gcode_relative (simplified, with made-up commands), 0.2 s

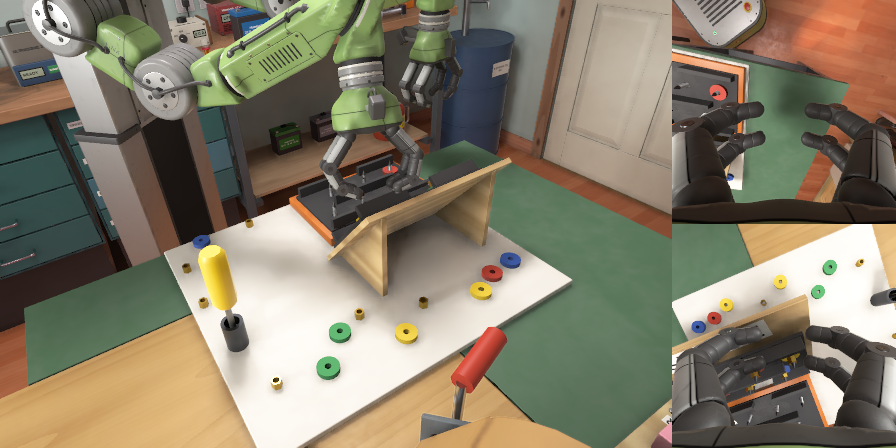R 492 -252 173, 18 -32 -93, -87 -49 0, 43, tips 18 -29 131, 18 29 131, -18 29 131, -18 -29 131. L 506 166 148, 0 0 -100, 51 86 0, 39, tips 18 28 131, 18 -28 131, -18 -28 131, -18 28 131. Base. Camera 636 -792 529, -29 76 -59, 95 31 -7

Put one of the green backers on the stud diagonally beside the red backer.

T1 G91 G1 X1.2 Y-43.7 Z9.6 A0.8 B0.3 C-2.0 S42.7
T2 G91 G1 X0.1 Y-0.3 Z0.0 A0.0 B0.0 C0.0 S39.1
